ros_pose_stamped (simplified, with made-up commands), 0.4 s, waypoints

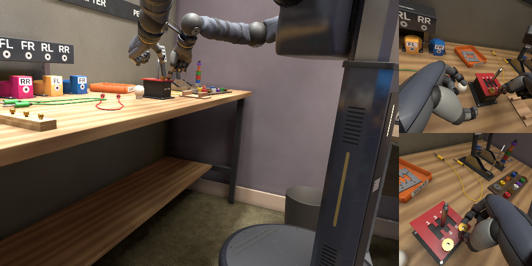R 540 167 840, 25 24 -94, 72 -69 1, 3, tips 12 35 123, 16 62 125, 7 45 63, -10 43 56, -22 42 51. L 444 305 893, 33 -75 -57, -91 -41 0, 30, tips 15 -16 124, 15 -78 125, 6 -43 74, -10 -40 66, -21 -39 60. Base. Camera -369 846 882, 71 -67 -22, -67 -74 7
right_pose: {position: {x: 0.5402, y: 0.1668, z: 0.8400}, orientation: {x: -0.905, y: -0.387, z: -0.164, w: 0.064}}
right_gripper: {position: 0.0035}
right_thumb: {thumb_x: 0.0123, thumb_y: 0.0350, thumb_z: 0.1231}
right_index: {index_x: 0.0164, index_y: 0.0620, index_z: 0.1249}
right_middle: {middle_x: 0.0069, middle_y: 0.0449, middle_z: 0.0625}
right_ring: {ring_x: -0.0105, ring_y: 0.0427, ring_z: 0.0559}
right_little: {little_x: -0.0218, little_y: 0.0416, little_z: 0.0509}
left_pose: {position: {x: 0.4438, y: 0.3051, z: 0.8930}, orientation: {x: 0.744, y: -0.482, z: 0.388, w: 0.252}}
left_gripper: {position: 0.0297}
left_thumb: {thumb_x: 0.0152, thumb_y: -0.0160, thumb_z: 0.1244}
left_index: {index_x: 0.0153, index_y: -0.0780, index_z: 0.1250}
left_middle: {middle_x: 0.0064, middle_y: -0.0434, middle_z: 0.0741}
left_ring: {ring_x: -0.0096, ring_y: -0.0401, ring_z: 0.0662}
left_little: {little_x: -0.0214, little_y: -0.0387, little_z: 0.0597}
base: {forward: 0.0000, left: 0.0000, turn_left: 0.000}

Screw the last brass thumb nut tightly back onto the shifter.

right_pose: {position: {x: 0.5399, y: 0.1650, z: 0.8399}, orientation: {x: -0.932, y: -0.315, z: -0.169, w: 0.051}}
right_gripper: {position: 0.0000}
right_thumb: {thumb_x: 0.0293, thumb_y: 0.0731, thumb_z: 0.1011}
right_index: {index_x: 0.0244, index_y: 0.0240, index_z: 0.1038}
right_middle: {middle_x: 0.0069, middle_y: 0.0445, middle_z: 0.0628}
right_ring: {ring_x: -0.0102, ring_y: 0.0426, ring_z: 0.0558}
right_little: {little_x: -0.0212, little_y: 0.0411, little_z: 0.0514}
left_pose: {position: {x: 0.4437, y: 0.3048, z: 0.8932}, orientation: {x: 0.744, y: -0.482, z: 0.388, w: 0.252}}
left_gripper: {position: 0.0296}
left_thumb: {thumb_x: 0.0153, thumb_y: -0.0158, thumb_z: 0.1244}
left_index: {index_x: 0.0153, index_y: -0.0781, index_z: 0.1250}
left_middle: {middle_x: 0.0062, middle_y: -0.0432, middle_z: 0.0736}
left_ring: {ring_x: -0.0096, ring_y: -0.0400, ring_z: 0.0662}
left_little: {little_x: -0.0212, little_y: -0.0386, little_z: 0.0597}
